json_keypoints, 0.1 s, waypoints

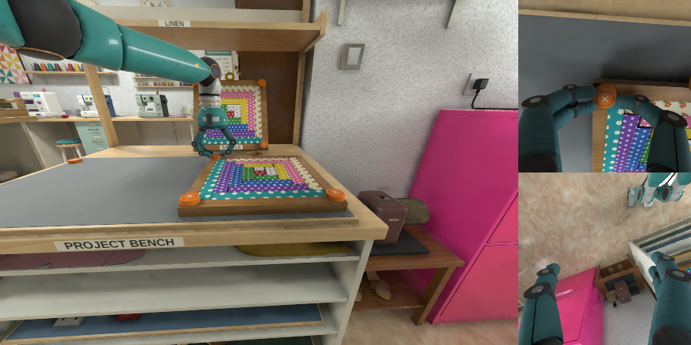R 294 -419 335, 0 0 -100, 0 100 0, 126, tips 0 -75 146, 12 74 147, -12 74 147. L 653 322 39, 0 0 -100, 36 -93 0, 24, tips 0 23 130, 12 -18 131, -12 -19 131. Base. Head 18 22. Camera 188 28 197, 88 28 -37, 30 -95 0
{"right": {"points": [293.7, -418.5, 454.5, 293.7, -491.9, 334.7, 293.6, -345.8, 334.3], "thumb": [0.0, -74.9, 145.6], "index": [11.5, 73.7, 146.7], "middle": [-11.5, 73.7, 146.7]}, "left": {"points": [652.6, 321.7, 158.6, 661.1, 301.0, 38.6, 645.2, 342.4, 38.6], "thumb": [0.0, 22.8, 130.1], "index": [11.5, -18.5, 130.8], "middle": [-11.5, -18.8, 131.0]}, "base": [0.0, 0.0, 0.000], "head": [0.309, 0.384]}

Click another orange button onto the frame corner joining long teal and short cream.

{"right": {"points": [294.6, -418.4, 454.3, 294.7, -491.5, 334.4, 294.6, -345.4, 334.3], "index": [11.5, 73.6, 146.8]}, "left": {"points": [652.9, 320.7, 160.5, 662.1, 297.9, 40.4, 644.3, 345.5, 40.7], "thumb": [0.0, 27.1, 130.2], "index": [11.5, -22.5, 130.9], "middle": [-11.5, -22.9, 131.0]}, "base": [0.3, 0.0, 0.000], "head": [0.299, 0.383]}
